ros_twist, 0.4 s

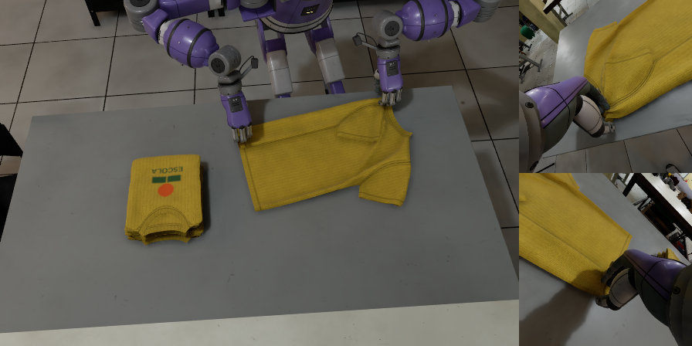R 386 -316 31, -18 0 -98, 98 0 -18, 28, tips 15 25 125, 21 67 125, 4 68 125, -13 67 122. L 385 105 30, -23 0 -97, -97 0 23, 27, tips 15 -25 124, 21 -68 125, 4 -68 125, -12 -67 122. Base. Camera 1371 -465 1237, -56 10 -82, 26 96 -6

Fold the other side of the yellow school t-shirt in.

right_twist: {linear: {x: 0.000, y: 0.000, z: 0.000}, angular: {x: 0.00, y: 0.00, z: 0.00}}
right_gripper: {position: 0.025}
right_thumb: {thumb_x: -0.001, thumb_y: 0.003, thumb_z: 0.002}
right_index: {index_x: 0.000, index_y: 0.000, index_z: 0.000}
right_middle: {middle_x: 0.000, middle_y: 0.000, middle_z: 0.000}
right_ring: {ring_x: 0.000, ring_y: 0.000, ring_z: 0.000}
left_twist: {linear: {x: 0.000, y: 0.000, z: 0.003}, angular: {x: -0.01, y: 0.04, z: 0.00}}
left_gripper: {position: 0.025}
left_thumb: {thumb_x: 0.000, thumb_y: 0.000, thumb_z: 0.000}
left_index: {index_x: 0.001, index_y: 0.003, index_z: 0.000}
left_middle: {middle_x: 0.001, middle_y: 0.003, middle_z: 0.000}
left_ring: {ring_x: 0.000, ring_y: 0.000, ring_z: 0.000}
cmd_vel: {linear: {x: 0.000, y: 0.000}, angular: {z: 0.000}}
